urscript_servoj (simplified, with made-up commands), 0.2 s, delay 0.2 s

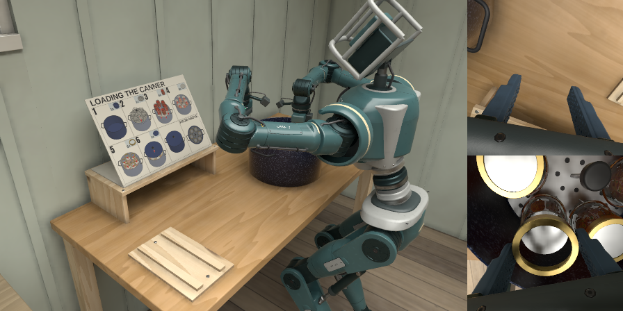R joints 97 18 -88 121 -82 91 -96, 298 -8 176, 0 0 -100, 34 -94 0, 72. L joints 109 62 -88 117 107 -102 -109, 378 258 258, 0 0 -100, -23 97 0, 58. Torso joints 307. Base. Camera -333 1158 765, 56 -69 -45, -77 -64 1
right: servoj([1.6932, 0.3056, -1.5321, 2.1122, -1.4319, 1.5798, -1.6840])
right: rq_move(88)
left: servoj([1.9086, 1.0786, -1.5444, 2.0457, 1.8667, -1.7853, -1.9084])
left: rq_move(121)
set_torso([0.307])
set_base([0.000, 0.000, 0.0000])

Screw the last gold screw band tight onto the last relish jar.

right: servoj([1.6602, 0.3050, -1.5933, 2.1223, -1.4968, 1.5328, -1.6777])
right: rq_move(111)
